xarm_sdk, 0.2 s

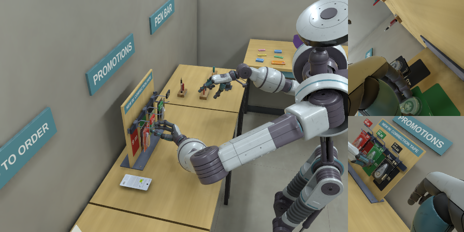R 582 -374 170, 55 11 -83, 72 45 53, 66, tips 22 -1 153, 21 116 155, 8 55 93. L 794 7 134, 100 0 10, 0 100 1, 32, tips 21 -32 153, 33 -84 155, 9 -84 154. Base. Camera 247 1332 1183, 26 -79 -56, -96 -29 -4
right.set_servo_cartesian([581.6, -373.5, 170.4, 147.4, 9.5, 115.8])
right.set_gripper_position(473)
right.move_thumb(21.5, -1.1, 153.1)
right.move_index(21.2, 116.5, 154.8)
right.move_middle(8.4, 54.6, 92.6)
left.set_servo_cartesian([793.8, 6.9, 133.8, 5.2, 84.4, 5.0])
left.set_gripper_position(226)
left.move_thumb(21.5, -31.8, 153.4)
left.move_index(33.3, -83.5, 154.6)
left.move_middle(9.0, -83.9, 154.3)
base.move(0.0, 0.0, 0.0)

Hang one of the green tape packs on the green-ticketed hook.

right.set_servo_cartesian([581.8, -373.5, 170.6, 147.3, 9.5, 115.8])
right.set_gripper_position(472)
right.move_thumb(21.7, -0.7, 153.2)
right.move_index(22.0, 116.3, 154.7)
right.move_middle(8.4, 54.6, 92.7)
left.set_servo_cartesian([793.8, 7.4, 133.0, 5.6, 84.5, 5.5])
left.set_gripper_position(119)
left.move_thumb(22.5, -37.7, 152.4)
left.move_index(33.3, -81.6, 154.6)
left.move_middle(9.0, -80.9, 153.3)
